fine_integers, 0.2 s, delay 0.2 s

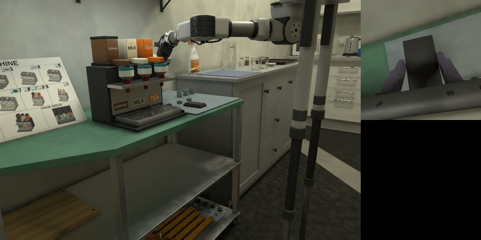R 899 102 954, 64 -6 -77, -9 -100 1, 57. Base. Camera -131 1164 1103, 60 -75 -27, -79 -62 -3
89909,10243,95353,29152,-1256,10557,5669,0,0,0

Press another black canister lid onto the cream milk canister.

85436,14224,104004,29260,-883,10487,4669,-7,-3,0
